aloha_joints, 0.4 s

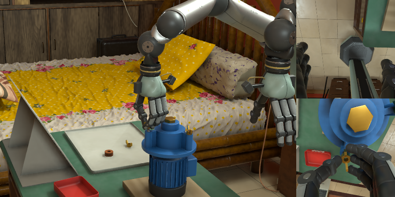R joints 119 4 -128 62 -74 42 31, 651 -96 265, 0 -1 -100, -39 92 -1, 13, tips 0 -15 145, 23 9 145, 0 15 147, -23 9 145. L joints 147 38 -125 118 -74 39 -108, 449 214 338, 0 0 -100, 0 -100 0, 126, tips 0 76 145, 23 -74 147, 0 -74 147, -23 -74 147. Torso joints 687. Base. Camera 1162 1165 781, -36 -88 -31, -93 37 2
[2.559, 0.668, -2.180, 2.061, -1.294, 0.681, -1.889, 1.00, 0.000, 0.076, 0.145, 0.023, -0.074, 0.147, 0.000, -0.074, 0.147, -0.023, -0.074, 0.147, 2.084, 0.072, -2.228, 1.076, -1.285, 0.724, 0.538, 0.10, 0.000, -0.015, 0.145, 0.023, 0.009, 0.145, 0.000, 0.015, 0.147, -0.023, 0.009, 0.145, 0.687, 0.000, 0.000, 0.000]

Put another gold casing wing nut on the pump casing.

[2.561, 0.669, -2.180, 2.061, -1.295, 0.682, -1.890, 1.00, 0.000, 0.076, 0.145, 0.023, -0.074, 0.147, 0.000, -0.074, 0.147, -0.023, -0.074, 0.147, 2.070, 0.086, -2.209, 1.093, -1.285, 0.692, 0.842, 0.00, 0.000, -0.009, 0.142, 0.023, 0.008, 0.144, 0.000, 0.006, 0.144, -0.023, 0.007, 0.144, 0.687, 0.000, 0.000, 0.000]
